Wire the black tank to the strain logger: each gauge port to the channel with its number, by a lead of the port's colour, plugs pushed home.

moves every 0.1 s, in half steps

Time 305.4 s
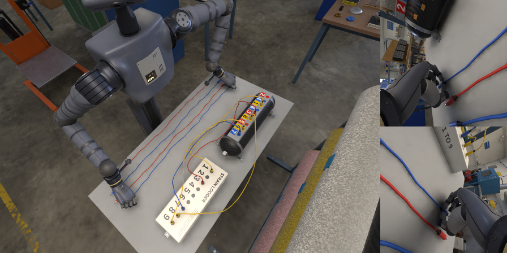C559 R402745291478590464583498444001t518534605i519557607m506544572r490540563l479539557e340671373 L548744474526591533419501559000t517463607i518438608m506457574r490460566l479461560e533632512

Rt500501500m500500497r500500497 Lt500507500i500498500
Rm500500497r500501498
Rl500500499 L499498498
hold
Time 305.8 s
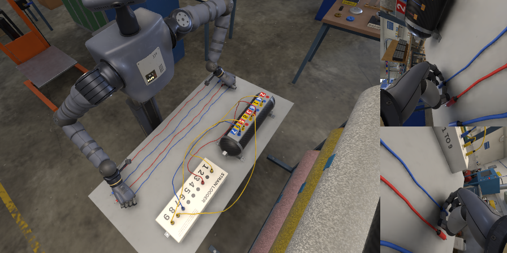C559 R402745291478590464583498444001t518534606i518557608m506544568r490541561l479540555e340671373 L548744474526591533419501559007t517469606i518436608m506457574r490460566l479461560e533632512

hold
hold
Lt500497500i500503500
Lt500495500i500505500
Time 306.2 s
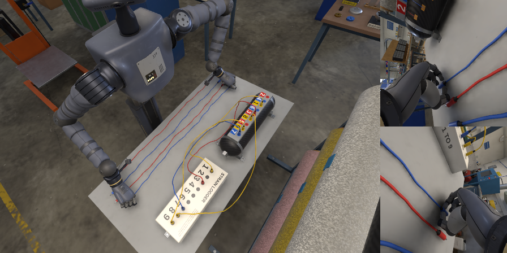C559 R402745291478590464583498444001t518534606i518557608m506544568r490541561l479540555e340671373 L548744474526591533419501559007t517469607i518437608m506457574r490460566l479461560e533632512

Li500505500
Li500505500
Li501505500
L500500500t500499500i500503500
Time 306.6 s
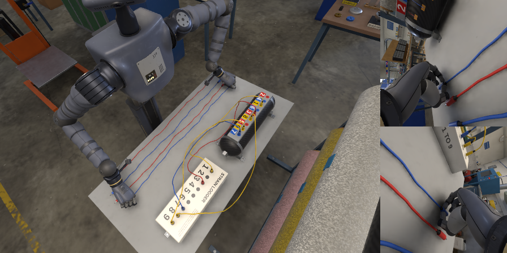C559 R402745291478590464583498444001t518534606i518557608m506544568r490541561l479540555e340671373 L548744474526591533419501559001t517465607i518441608m506457574r490460566l479461560e533632512

Lt501499498i501504497m500500499r500500499l500500499
Lt501493495i501508494m500500497r500500497l501500497
Lt502488492i503512491
Li502511494m500500497r500500497
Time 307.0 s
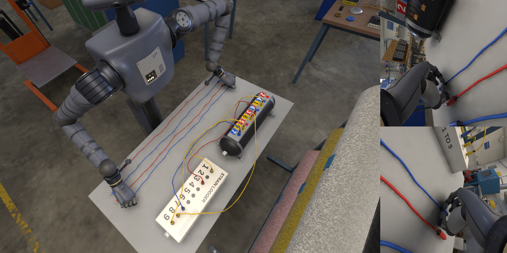C559 R402745291478590464583498444001t518534606i518557608m506544568r490541561l479540555e340671373 L548744474526591533419501559001t518466606i519443607m506457572r490460563l479461557e533632512

Lt501489495i502509496m500500497r500500497l501500498
Lt500494497i501505499m500500497l501500498
Lt500493496i501506498m500500497r500500497l500500498
Lt501494497
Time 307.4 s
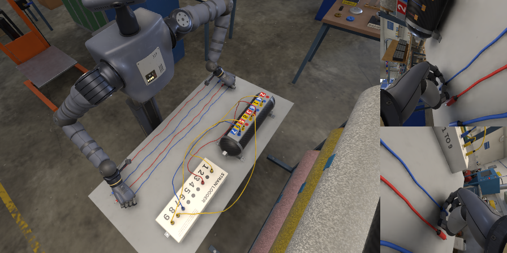C559 R402745291478590464583498444001t518534606i518557608m506544568r490541561l479540555e340671373 L548744474526591533419502559000t518465606i519443608m506457568r490460561l479461555e533632513

Lt500498499i500502499m500500501r500499500
Rt500502499i500498499r500500499 L500500500t500501500i500500499r500500502l500500501
Rt500501500 Lt500502500i500498499
Lt500504500i500496499
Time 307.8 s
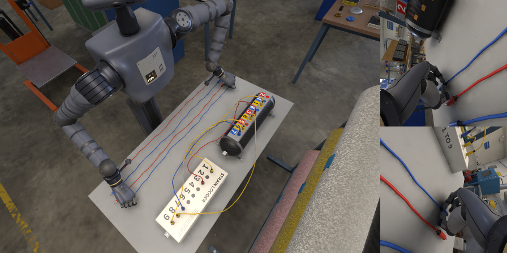C559 R402745291478590464583498444001t518534606i518557608m506544568r490541560l479540555e340671373 L548744474526591533419501559001t517466606i519443607m506457569r491460561l479461555e533632513

Lt500507502i499493501m500500501l501500501
Lt500504500i499494501m500500502r500500502l500500502
Lm500500504
Lm500500504r499500503l500500502
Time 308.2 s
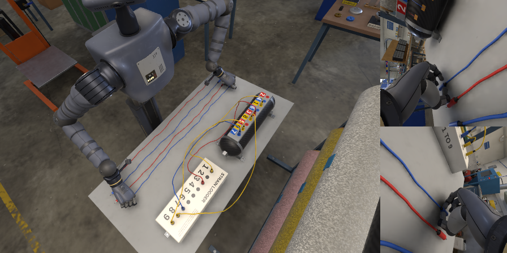C559 R402745291478590464583498444001t518534606i518557608m506544568r490541560l479540555e340671373 L548744474526591533419501559010t517471606i518436608m506457571r491460563l479461557e533632513

Ll500500502
L500498500r500500502
L500490500l500500501
L500478500
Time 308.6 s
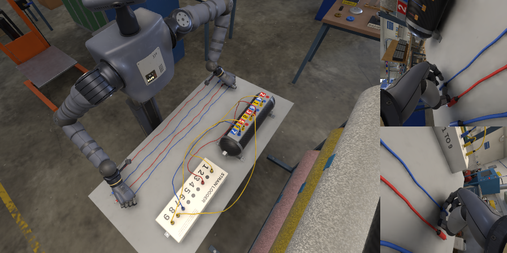C559 R402745291478590464583498444001t518534606i518557608m506544568r490541560l479540555e340671373 L548743474526591533419501559010t517471606i518435608m506457574r490460565l478461559e533631513

L505474507500502500500
L512476514500504500500
L510486510
L502494503500502500500
